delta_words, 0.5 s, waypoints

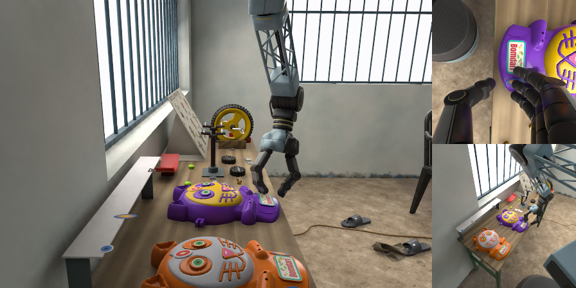R 171 370 902, -18 93 -32, -98 -18 1, 33, tips 0 -30 176, 30 27 178, 0 27 177, -30 27 178. Camera 1168, 0 25 97, 100 -1 0

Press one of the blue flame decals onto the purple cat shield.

R left 2 up 33 near 4 tipaway 1 cw 1 tipleft 6 close 9t500505500i500495500m500495501r500495500
